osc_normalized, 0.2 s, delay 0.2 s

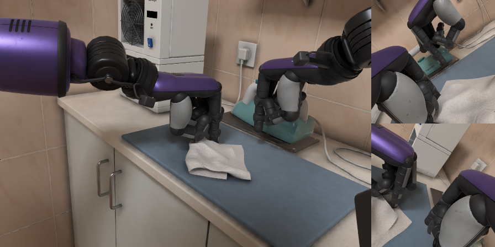R 925 -411 919, 18 18 -97, 90 36 24, 0, tips 37 77 141, 30 84 218, 11 76 130, -17 70 116, -39 68 105. L 914 -286 874, 22 -37 -90, -58 69 -43, 0, tips 36 -77 140, 30 -84 218, 11 -76 130, -18 -70 116, -39 -68 105. Camera 169 -256 1204, 93 5 -37, 8 -99 7

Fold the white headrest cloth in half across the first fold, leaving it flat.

[0.000, 0.000, 0.000, 0.000, 0.000, 0.000, 1.00, 0.000, 0.000, 0.000, 0.000, 0.000, 0.000, 0.000, 0.000, 0.000, 0.000, 0.000, 0.000, 0.000, 0.000, 0.000, 0.000, 0.000, 0.000, 0.000, 0.000, 0.000, 1.00, 0.000, 0.000, 0.000, 0.000, 0.000, 0.000, 0.000, 0.000, 0.000, 0.000, 0.000, 0.000, 0.000, 0.000, 0.000]
